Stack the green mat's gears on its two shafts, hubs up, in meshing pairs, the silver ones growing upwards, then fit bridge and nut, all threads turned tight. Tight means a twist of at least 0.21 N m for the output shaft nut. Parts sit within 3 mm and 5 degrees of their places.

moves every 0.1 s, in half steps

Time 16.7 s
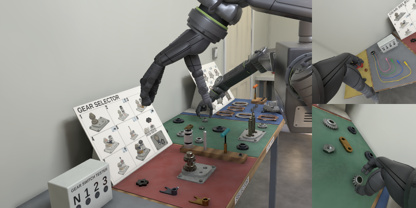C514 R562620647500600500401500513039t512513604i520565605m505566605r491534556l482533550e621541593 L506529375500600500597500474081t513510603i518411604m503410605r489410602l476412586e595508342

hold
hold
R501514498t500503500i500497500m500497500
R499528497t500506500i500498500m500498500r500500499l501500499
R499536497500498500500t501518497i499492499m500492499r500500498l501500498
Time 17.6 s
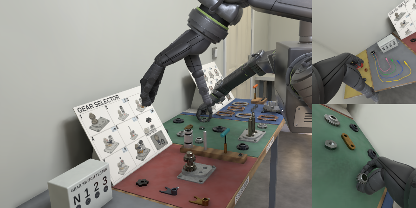C514 R562625647500600500401500513028t512520603i519561605m505562605r492534556l482533550e618544592 L506529374500600500597500474081t513510603i518411604m503410605r489410602l476412586e595508342

Rt500492501i501503501
Rt500491501
Ri501504501
R504508498t500491501m501502501
R504504498t500491501i501505501
R503498499t500497502i501500501m500499501
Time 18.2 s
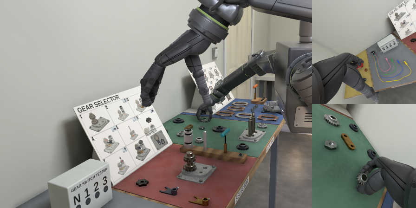C514 R562625647500600500401500513032t513517604i520561605m505562605r492534556l482533550e618544592 L506529375500600500597500474081t513510603i518411604m503410605r489410602l476412586e595508342

R501498498t500507500i500496500m500492500
R501500498t500511500i500495500m500495500
Rt500507500i500493500m500494500
Rt500501500i500495500m500501500
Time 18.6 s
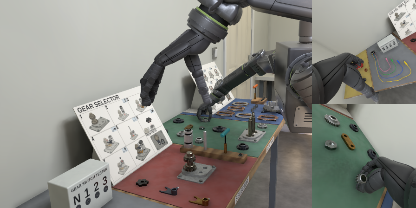C514 R562625647500600500401500513026t512519605i520558606m505559606r492534556l482533550e619544592 L506529375500600500597500474081t513510603i518411604m503410605r489410602l476412586e595508342

Rt501506498i499498499m500496498
Rt501514496i499496498m500493497r500500498l500500498
Rt502521494i499493498m500490497
Rt502521494i499492498r500500497l501500498
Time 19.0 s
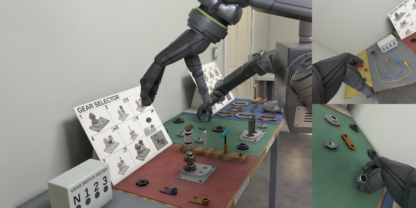C514 R562625647500600500401500513024t512520604i520556605m505557605r492534554l482533549e619544592 L506529375500600500597500474081t513510603i518411604m503410605r489410602l476412586e595508342

R502498497l501500498
R511480481500498500500r500500498
R523458458500496500500t502518495r500500498l500500498
R543442428500494500500i498491497r500500498l500500498
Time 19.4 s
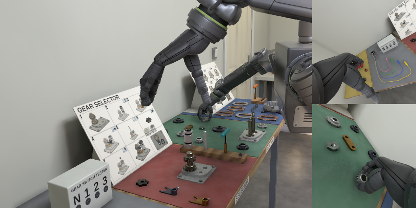C514 R563623645501600500401501512023t513521604i521556605m505557605r492534552l482533547e623542592 L506529375501600500597500474081t513510603i518411604m503410605r489410602l476412586e595508342

R558436399499492502500e641444476 Le500500500
R568436380499490502500r500500498l500501498
R572440370499490502500
R573442369500490500500
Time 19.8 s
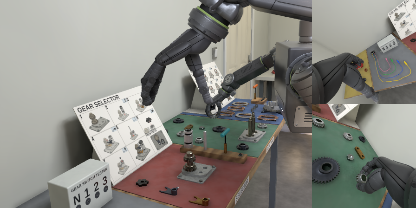C514 R573614629500600500400500508023t513521604i520556605m505557605r492533549l482534544e644533588 L507529375500600500597500474081t513510603i518411604m503410605r489410602l476412586e595508342

R575446367500490500500r500501498l500501499
R576448365500488500500
R576450365497488501500
R576450365497488501500
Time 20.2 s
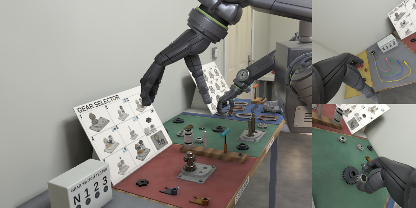C514 R582607611500600501400500503023t513521604i520556605m505557605r492534548l482535543e660522578 L506529375500600500597500474081t513510603i518411604m503410605r489410602l476412586e595508342

R576452365497490501500
R576452365498490499500r500501499l500500499
R573456369498490499500
R565476382498490499500
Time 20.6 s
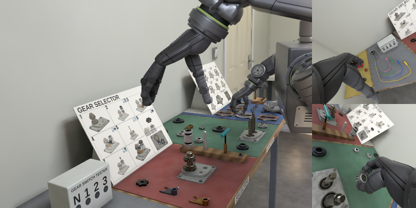C514 R595599588500600501400500497023t513521604i520556605m505557605r492535547l482535543e672512564 L507529375500600500597500474081t513510603i518411604m503410605r489410602l476412586e595508342

R554496401
R535508434496494499500
hold
hold
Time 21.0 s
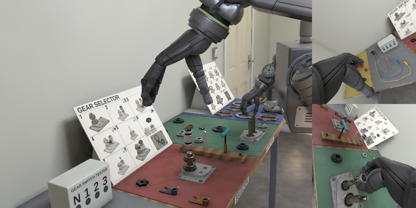C514 R602598576500600501400500494023t513521604i520556605m505557605r492535547l482535542e678510555 L507529374500600500597500474081t513510603i518411604m503410605r489410602l476412586e595508342

R502502497
hold
hold
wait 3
R499502502
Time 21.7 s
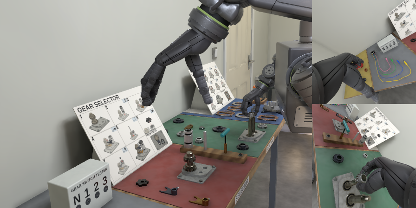C514 R602599575500600500400500493023t513521604i520556605m505557605r492535547l482535542e678510555 L507529375500600500597500474081t513510603i518411604m503410605r489410602l476412586e595508342

hold
hold
hold
R499514502
R499528502503500499500
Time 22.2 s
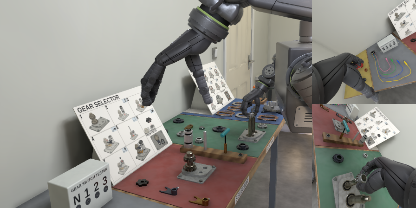C514 R602599575500600500400500493023t513521604i520556605m505557605r492535547l482535542e678510556 L507529375500600500597500474081t513510603i518411604m503410605r489410602l476412586e595508342

R499542502
R499554502
R499574502
R500590500
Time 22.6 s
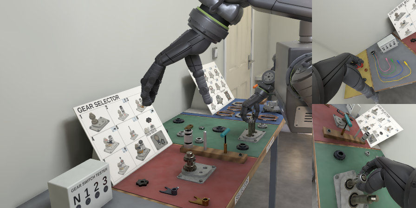C514 R602607576500600501400500494023t513521604i520556605m505557605r492535547l482535542e675513561 L507529375500600500597500474081t513510603i518411604m503410605r489410602l476412586e595508342

R500586500
R500572500t501513496i499493498m500493497r500501500
R500544500t500505499i500498499m500498499
Rt500499500i500501500m500501500r500499500
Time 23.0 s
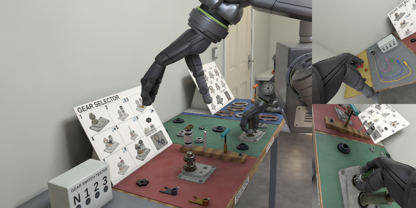C514 R602619576500600501400500494024t513521604i521557605m505557605r492536547l482535542e671519568 L507529375500600500597500474081t513510603i518411604m503410605r489410602l476412586e595508342

R500506500t500499500i500501500m500502500r500499500
Rt500499500i499502500m500502500
Rt500498500i500502500m500502500
Rt500496500i500504500m500504500
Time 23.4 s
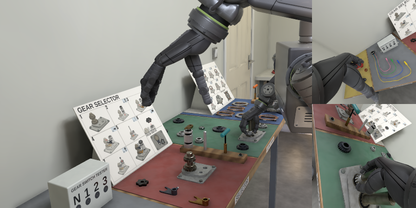C514 R602620576501600501400501493028t513518605i520559605m505560605r492535547l482535542e671519569 L507529375500600500597500474081t513510603i518411604m503410605r489410602l476412586e595508342

Ri500503500
Rt500498500r500499503l500500502
Rl500499503
Rr500499506l501498505e515516488
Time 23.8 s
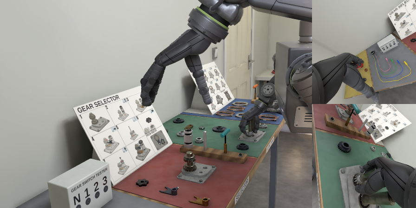C514 R602620576501600501400501493034t513515604i520562605m505563605r492534549l481535544e670519569 L507529375500600500597500474081t513510603i518411604m503410605r489410602l476412586e595508342

Rr500500504l500499503e531532475
Rt500501500e544550462
Rr500500502l500500501e552568451
Rr500500503l501499503e556580441
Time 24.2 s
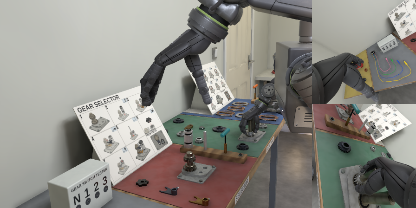C514 R602620576500600501400501493034t513516604i520562605m505563605r492534553l481533547e676525564 L507529375500600500597500474081t513510603i518411604m503410605r489410602l476412586e595508342

Re554596433 Le500500500
Re546598432
Re531578446
hold
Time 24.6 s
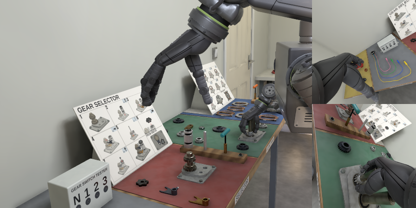C514 R602620576501600501400501493034t513516604i520562605m505563605r492534556l482532550e683538555 L507529375500600500597500474081t513510603i518411604m503410605r489410602l476412586e595508342

hold
hold
hold
hold
R502472501t500495500i499505500m500505500e499468504
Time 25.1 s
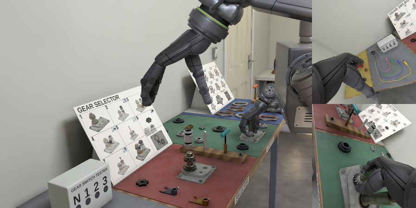C514 R602620576501600501400501493034t513516604i520562605m505563605r492534556l482532550e684541553 L507529375500600500597500474081t513510603i518411604m503410605r489410602l476412586e595508342

R502442501t500489500i499511500m500510500e498434506 Le498502499
R502402501t500484500i500516500m500515500e496398502
R495378504t500482500i500517500m500517500e498394492
R478378522497508501500t500486500i500513500m500513500e494418498
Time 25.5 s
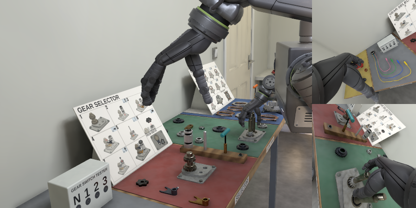C514 R602608576501600501400501494065t513501605i520578605m505578606r492534556l482532550e684529553 L507529375500600500597500474081t513510603i518411604m503410605r489410602l476412586e594508342

R458396544494516501500e481446521
R439446570491526503500
R423498590488532504500
R416542600488534504500
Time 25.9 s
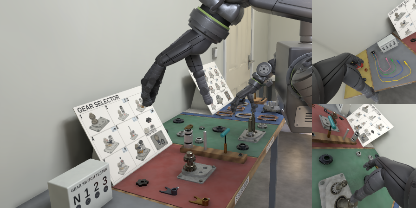C514 R595597584500600497400500504080t513493604i520586605m505585606r492534556l482532550e679523559 L507529374500600500597500474081t513510603i518411604m503410605r489410602l476412586e595508342

R414568604491532503500
R416582600492530502500
R419590595494528501500
R427590584494528501500
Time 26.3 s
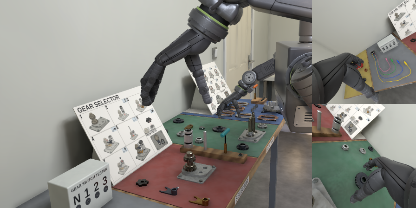C514 R582608600498600491402500520080t513493604i520586605m505585606r492534556l482532550e665527576 L507529375500600500597500474081t513510603i518411604m503410605r489410602l476412586e595508342

R442586569494528501500
R462562547496522502500
hold
hold
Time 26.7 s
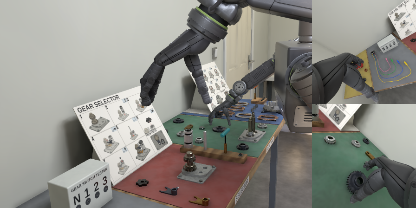C514 R574619608496599488405500532080t513493604i520586605m505585606r492534556l482532550e653532584 L506529375500600500597500474081t513510603i518411604m503410605r489410602l476412586e595508342

R499504504
hold
hold
R500514500t500503500i500497500m500498500
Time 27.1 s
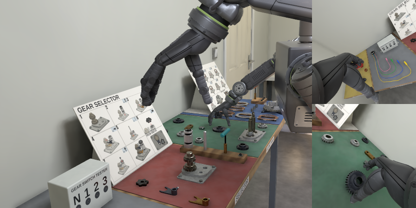C514 R574619609496599488406500533080t513493604i520586605m505585606r492534556l482532550e653532584 L507529375500600500597500474081t513510603i518411604m503410605r489410602l476412586e595508342

R501526498t500505501i500498501m500499500
R501532498t500512502i500495501m500495500r500500498l500501499
R501528498501502498500t500503500i500496500r499500500l500501500
R501520498t500506499i500491499m500491499
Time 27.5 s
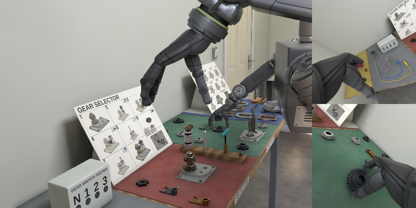C514 R574623609496599489406500533068t513500606i520580606m505581606r492534555l482533549e650533585 L507529375500600500597500474081t513510603i518411604m503410605r489410602l476412586e595508342

R501512498t500495499i500492499m500491500r500500501l500500501
R501506498500500500500t500499500i500502500m500499500
Rt501511501i500499501m500498500r500500499l500500499
R503502499t501523501i500496501m500495500r500500497l500500498
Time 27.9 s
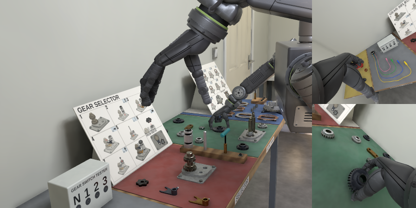C514 R574625609496599489406500534068t512498605i520579606m505578605r492534555l482533550e650533586 L506529375500600500597500474081t513510603i518411604m503410605r489410602l476412586e595508342

Rt501526500i499490501m500491500l501500498
Rt501523500m500489500l501500498
Rt501522499i499489500m500488499r500500498l501500498
R501498498r500500498
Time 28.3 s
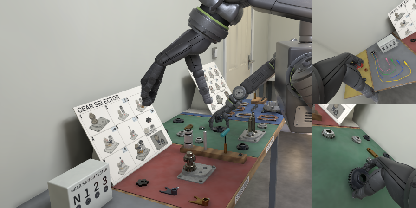C514 R574625609496599489406500534064t512501605i520578606m505578605r492534552l483533547e650533586 L507529375500600500597500474081t513510603i518411604m503410605r489410602l476412586e595508342

R509476494r500500498l500500498
R522450486e548482475
R542420473r500500498l500500498e572468457
R560400461e594462438
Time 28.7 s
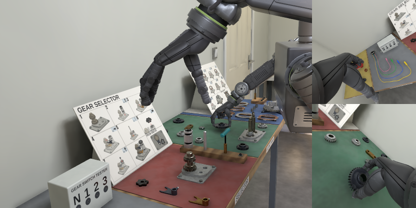C514 R576620607496599489406500534064t513501605i520578606m505578605r492534550l482533545e655531583 L506529375500600500597500474081t513510603i518411604m503410605r489410602l476412586e594508342

R574390451e603452422
R582386446r500501498l500501499e604452409
R588392441e601456396
R592400439499500502500
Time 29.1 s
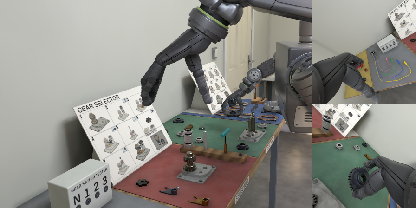C514 R590601599496599489406500534064t513501605i520578606m505578605r492534548l482534544e670523570 L507529375500600500597500474081t513510603i518411604m503410605r489410602l476412586e594508342

R598416433
R602436431r499501499l500501499
R589474439e556474395
R568508452e523460436
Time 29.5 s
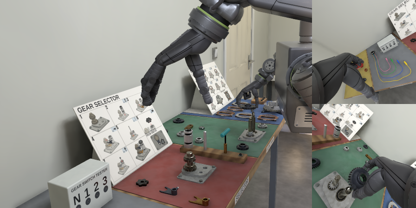C514 R605592589495599489406499534064t513501605i520578606m505578605r491535547l482535543e684519551 L507529375500600500597500474081t513510603i518411604m503410605r489410602l476412586e594508342

R541522472e502460475
R521518487e494474494
Re499488497
hold
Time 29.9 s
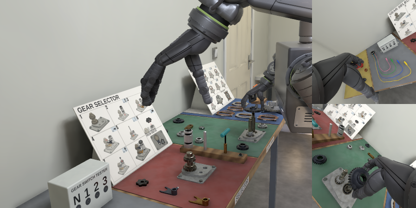C514 R608595586495599489406499534064t513501605i520578606m505578605r491535547l482535543e684515547 L507529375500600500597500474081t513510603i518411604m503410605r489410602l476412586e594508342

hold
hold
hold
hold
R498514499505502496500
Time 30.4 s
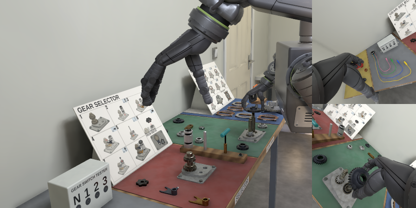C514 R609595586495599489406499534064t513501605i520578606m505578605r491535547l482535543e684515547 L507529375500600500597500474081t513510603i518411604m503410605r489410602l476412586e594508342

R498530499509502494500
R499544497
R498548499
R500554500499500502500
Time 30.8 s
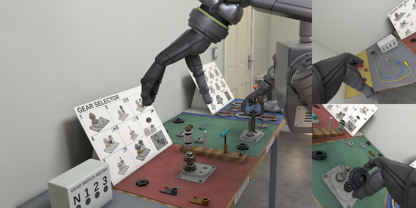C514 R608601586498600492406501535064t513501605i520578606m505578605r491535547l482535543e681512552 L507529375500600500597500474081t513510603i518411604m503410605r489410602l476412586e595508342

R502560501491500503500
R502566504478500507500
R503566507469500510500
R501564506472500510500
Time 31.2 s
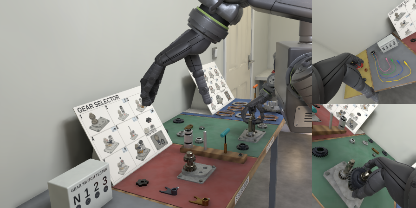C514 R609611586495599484406501535064t513502605i520578605m506578605r491535547l482535543e682523555 L507529375500600500597500474081t513510603i518411604m503410605r489410602l476412586e594508342

R501558503
R500550500491500503500
R500540500t500516500i499492501m500491500r500501500
Rt500506500i500497500m500497500
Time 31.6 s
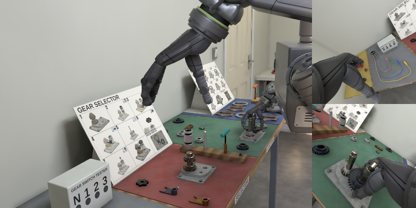C514 R609619586492597476406501535064t513501605i520578606m505578605r491535547l482535543e682533556 L507529375500600500597500474081t513510603i518411604m503410605r489410602l476412586e594508342

Rt500499500i500501500m500501500r500499500
R500502500i500501500m500501500r500499500
Rt501499500i500502500m500502500
Rt500499500i500502500
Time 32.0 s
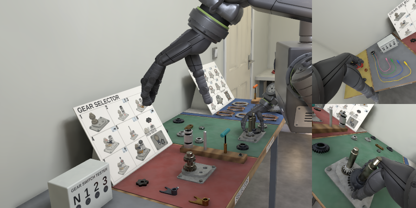C514 R609620586492597476406501535069t513499605i520580605m505581605r491535547l482535543e682534556 L507529375500600500597500474081t513510603i518411604m503410605r489410602l476412586e594508342

hold
Rm500501500
Rm500502500r500500502l500499502
R500496500t500499500i500501500r500499503l501498503
R500474500t500498500r500499506l501498505
R500444500l500500503
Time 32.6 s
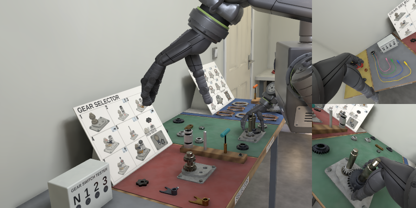C514 R609619586492597476406501535073t513497605i520583605m505583605r491534552l482533547e682533556 L507529375500600500597500474081t513510603i518411604m503410605r489410602l476412586e594508342

R500408500l500500502
R494382498t500502500i500497500m500497500r500500503l500500503
R471376493503496499500t500508500i500492500m500491500
R442386485506494499500t500511500i500488500m500488500
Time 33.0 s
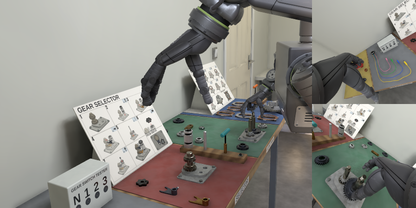C514 R607602586492597476406501534063t513501605i520577605m505577605r491534555l482533550e684524552 L507529375500600500597500474081t513510603i518411604m503410605r489410602l476412586e594508342

R408422479511488498500t500510500m500495500
R380462475514484497500t500503500m500495500
R365500472517482497500t500503500
R361526467514482500500t500504500i499497500m500496500l500500499e370452622
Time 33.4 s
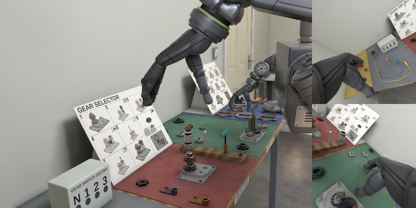C514 R590595583497599484404501527050t513508605i520570605m505570605r491534556l482533550e675513562 L507529375500600500597500474081t513510603i518411604m503410605r489410602l476412586e595508342

R361544460512482501500t500502500i500499500m500499500l501500500e382512616
R360554457511484502500t500507500i500496500m500496500r500500499l501500499
R361558463511486502500t500499500i500501500m500501500r501500500l501500500
R364560469513488502500m500501500r501500500
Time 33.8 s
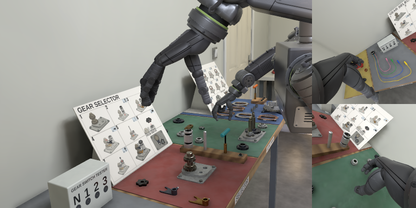C514 R569604577499599489402501518044t513512605i520568605m505569605r492534555l483533550e658518579 L506529375500600500597500474081t513510603i518411604m503410605r489410602l476412586e594508342

R365564472513488502500r500500501
R366568473514488500500r499500500
R380568475514488500500
R400568477516488498500
